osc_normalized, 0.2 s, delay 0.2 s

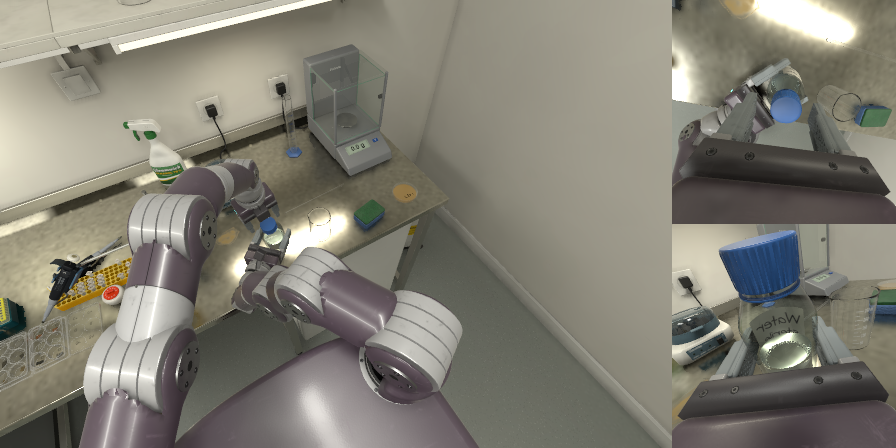R 578 -163 88, 71 -70 0, -70 -71 -3, 70. L 556 -133 197, 18 -11 -98, 9 -99 13, 68. Camera 8 -38 908, 50 -29 -82, -51 -86 0

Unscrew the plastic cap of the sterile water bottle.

[0.000, 0.000, 0.000, 0.000, 0.000, 0.000, -0.28, -0.005, -0.011, -0.021, 0.000, 0.000, 0.000, -0.45]
